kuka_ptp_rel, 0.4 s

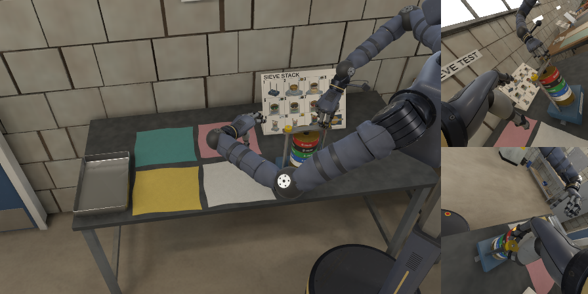R joints 86 42 -117 112 97 -30 -33, 401 -69 287, 0 0 -100, -3 100 0, 20, tips 15 25 124, 24 60 126, 6 62 125, -10 43 56, -22 42 51. L joints 38 36 -29 62 117 -84 -89, 552 206 328, 2 -58 -82, -3 82 -58, 96, tips 15 12 123, 21 -106 124, 4 -106 125, -13 -107 122, -28 -104 102. Torso joints 912. Base. Camera -143 1088 1324, 51 -51 -69, -73 -69 -3

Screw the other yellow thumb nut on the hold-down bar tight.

R: PTP_REL {A1 -7.47, A2 4.23, A3 6.90, A4 8.21, A5 -40.66, A6 -5.17, A7 51.89}
R: GRIP(5.4)
L: PTP_REL {A1 -0.17, A2 0.21, A3 0.10, A4 0.48, A5 0.09, A6 0.08, A7 0.20}
SET_torso({t1 -0.8})
